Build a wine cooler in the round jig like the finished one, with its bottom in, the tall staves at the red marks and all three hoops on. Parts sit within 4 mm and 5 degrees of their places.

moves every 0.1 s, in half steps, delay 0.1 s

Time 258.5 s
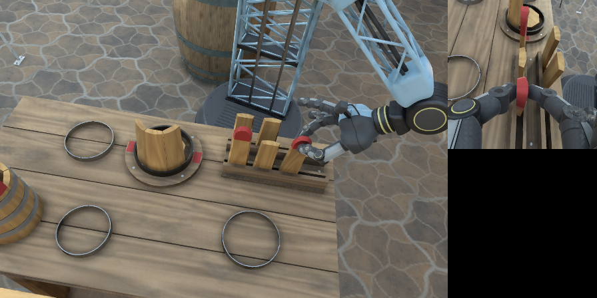C554 R565661376431570517514490598008t500482675i530605672m500514677r470605672e533548419

R501444502e491466515
R500428500e489458520
R500414500r500497501e493448525
R500402500r500496502e495440530
R497388503500500500500e491434536
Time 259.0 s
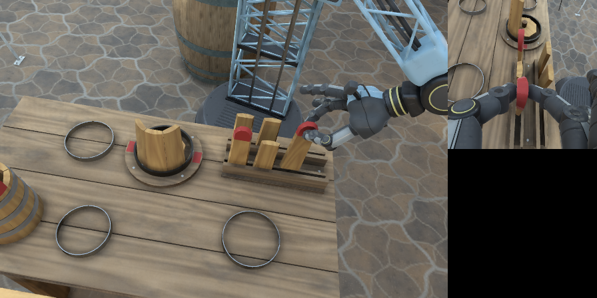C554 R566644376431571517514490599008t500482675i530599675m500514677r470598675e531535425

R490380508e487428542
R473382524e478424552
R456396540e465422562
R434432560501500502500e450428568
R417468577501500502500e441438572
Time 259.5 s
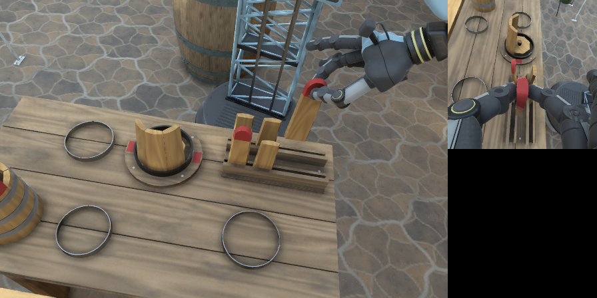C554 R558614382432571516513491599008t500482675i530599675m500514677r470596676e523514441

R409498585501492502500e436446576
R409512585501484502500e439450577
R417518577500474500500e446452578
R424518568500466500500e452452584
R427516560500464500500e457458585
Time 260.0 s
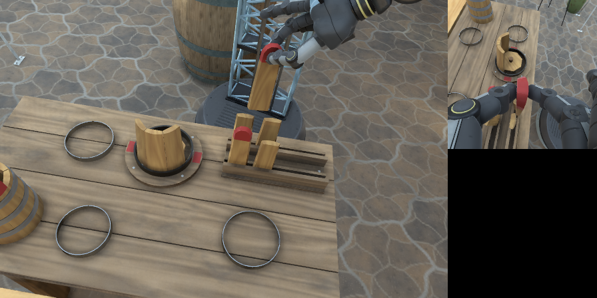C554 R534615404429571504497491600008t500482675i530599675m500514677r470596676e507500463

R428514547500464500500
R429514538500466500500
R429516531500466500500
R424516525500466500500e502452590
R418516516500464500500e539436594
